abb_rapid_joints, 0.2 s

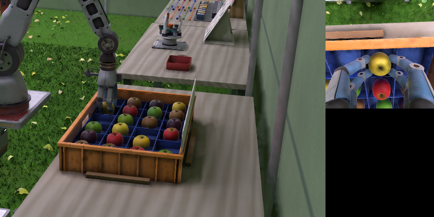R joints -11 19 135 1 25 -79, 662 74 74, 1 1 -100, 1 100 1, 40, tips 19 -28 146, 18 28 146, -18 27 146, -18 -25 146. Torso joints 378. Base. Camera 1075 -1788 797, -10 93 -35, 99 13 6
MoveAbsJ [-11.2,18.8,135.5,0.6,25.4,-78.7], vmax, fine, tool0;
g_MoveTo 39.8;
Set_thumb [18.8,-28.1,146.1];
Set_index [18.4,27.7,146.3];
Set_middle [-18.4,26.9,146.0];
Set_ring [-18.4,-25.0,145.9];
Set_torso [378.2];
Set_base [0.0,0.0,0.0];

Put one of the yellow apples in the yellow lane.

MoveAbsJ [-9.7,15.3,134.9,0.5,29.4,-80.2], vmax, fine, tool0;
g_MoveTo 24.8;
Set_thumb [18.4,-10.3,140.2];
Set_index [18.4,2.0,137.4];
Set_middle [-18.4,1.5,136.6];
Set_ring [-18.4,-0.3,136.5];
